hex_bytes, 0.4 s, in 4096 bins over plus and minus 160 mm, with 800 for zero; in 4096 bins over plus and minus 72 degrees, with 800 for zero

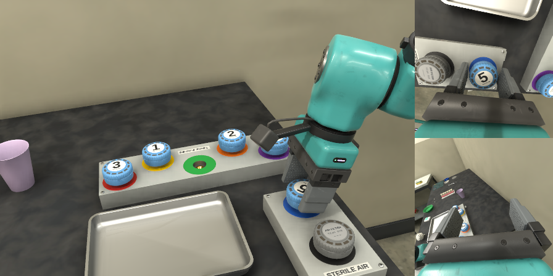R 181 136 786, -98 15 15, 16 8 98, 94. L 122 380 450, -26 97 -4, -18 -1 98, 59. Camera 442, -3 53 85, 100 6 0

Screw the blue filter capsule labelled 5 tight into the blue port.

8008008008008008000008037F87FE96F8002A5608
